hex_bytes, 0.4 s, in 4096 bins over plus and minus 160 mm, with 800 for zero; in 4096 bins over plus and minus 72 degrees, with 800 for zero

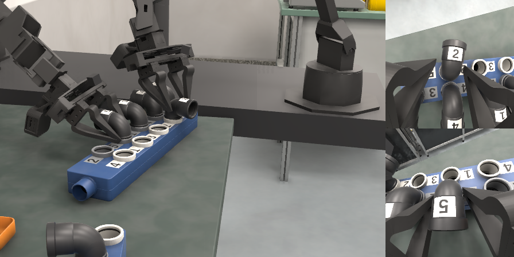R -117 330 872, 75 63 -19, -25 0 -97, 43. L -24 306 972, 32 89 -31, -64 -3 -77, 46. Camera 377, 1 34 94, 100 -2 0

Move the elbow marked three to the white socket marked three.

80080080080080080058C7086EB5CC8267507933F6
